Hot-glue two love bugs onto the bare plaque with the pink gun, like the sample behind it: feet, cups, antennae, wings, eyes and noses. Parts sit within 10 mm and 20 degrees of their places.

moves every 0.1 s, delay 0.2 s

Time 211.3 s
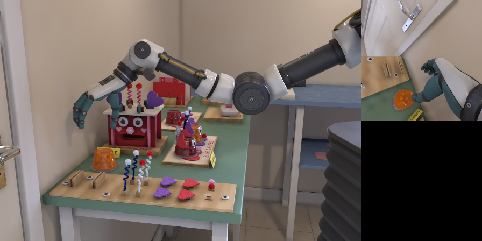C516 R443577505479598506418486445076t515502625i521592625m504593625r487593622l473591609e547552502

R507519513513486500500
R504509506
R502502502503498500500
hold
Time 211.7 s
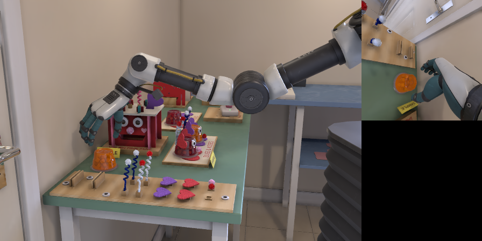C516 R445588513475594521434499425076t515502625i521592625m504593625r487593622l473591609e548552504

hold
R501509499
R501520500
R501530499
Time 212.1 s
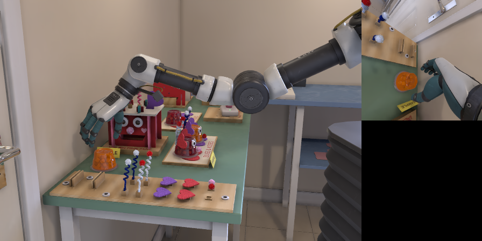C516 R445588514474594523434500425076t515502625i521592625m504593625r487593622l473591609e547552504

R501529499
R501524499
R502515499
R502505499
